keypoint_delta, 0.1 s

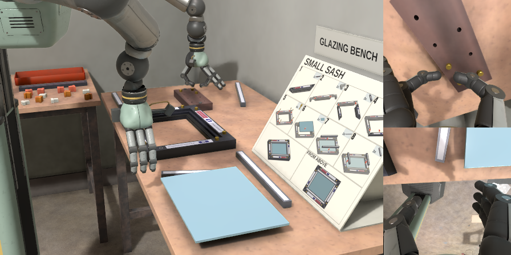R -140 469 1040, 0 100 0, 32 0 -95, 99, tips 0 -59 145, 23 58 147, 0 58 147, -23 58 147. L 17 491 1764, 0 100 0, -95 0 31, 19, tips 0 20 129, 23 -102 129, 0 -18 130, -23 -103 129. Base. Camera 548, 0 35 94, 100 1 0

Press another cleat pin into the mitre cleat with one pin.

R500500500499500504501500495t500500500i500500500m500501500r500500500 L500506500495501500503501498t500500500i500500500m500499500r500500501 B500500500
